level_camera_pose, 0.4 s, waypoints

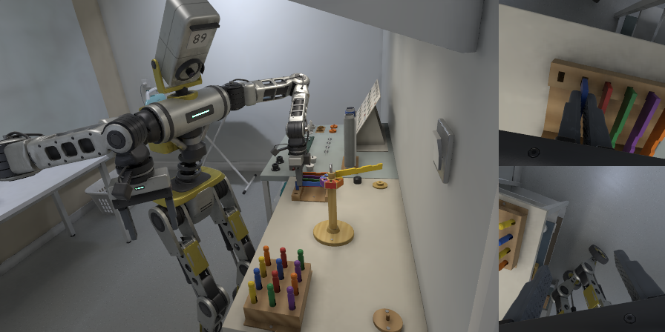R -251 358 557, 0 100 -1, -97 0 -25, 74. L 118 567 1087, 0 100 -1, 32 0 95, 5. Base. Camera 628, -5 40 91, 99 13 0
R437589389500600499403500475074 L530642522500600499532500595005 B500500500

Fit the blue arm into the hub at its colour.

L531631513501600500561500579000
